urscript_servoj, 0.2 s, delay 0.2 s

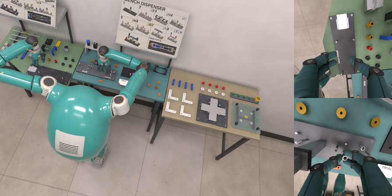R joints 110 42 -67 105 -90 96 -20, 452 -16 856, 0 0 -100, 28 -96 0, 1, tips 0 -9 145, 12 10 146, -12 7 146. L joints 111 128 -72 133 -67 89 21, 314 406 948, 1 0 -100, 98 -18 1, 30, tips 0 24 146, 12 -23 146, -12 -23 146. Torso joints 370. Base. Camera -600 -367 2462, 49 -1 -87, 21 -97 13
servoj([1.9123, 0.7401, -1.1740, 1.8342, -1.5724, 1.6673, -0.3405]) # right
rq_move(253) # right
set_thumb([0.000, -0.009, 0.145]) # right
set_index([0.012, 0.010, 0.146]) # right
set_middle([-0.012, 0.007, 0.146]) # right
servoj([1.9333, 2.2415, -1.2554, 2.3187, -1.1653, 1.5618, 0.3644]) # left
rq_move(194) # left
set_thumb([0.000, 0.024, 0.146]) # left
set_index([0.012, -0.023, 0.146]) # left
set_middle([-0.012, -0.023, 0.146]) # left
set_torso([0.370])
set_base([0.000, 0.000, 0.0000])

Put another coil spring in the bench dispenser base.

servoj([1.8858, 0.7305, -1.1976, 1.8409, -1.6129, 1.6456, -0.3336]) # right
rq_move(255) # right
set_thumb([0.000, -0.006, 0.144]) # right
set_index([0.012, 0.008, 0.145]) # right
set_middle([-0.012, 0.006, 0.146]) # right
rq_move(195) # left
set_base([0.000, 0.000, 0.0001])
